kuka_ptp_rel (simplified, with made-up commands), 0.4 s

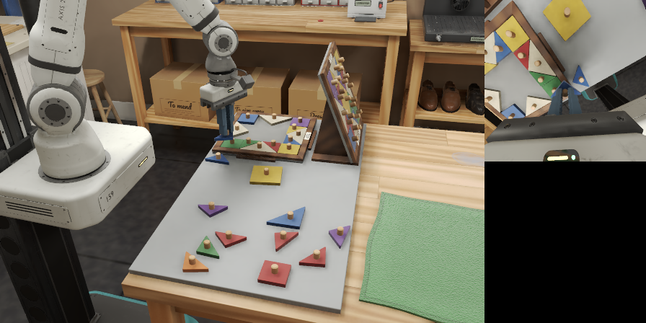R joints -31 13 132 -1 35 58, 375 190 983, 0 -1 -100, -44 -90 1, 11. Torso joints 538. Base. Camera 752 -755 1504, -29 80 -52, 95 31 -5

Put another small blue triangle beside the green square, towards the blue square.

PTP_REL {A1 -6.34, A2 5.70, A3 -6.38, A4 0.27, A5 0.54, A6 21.76}
GRIP(0.0)
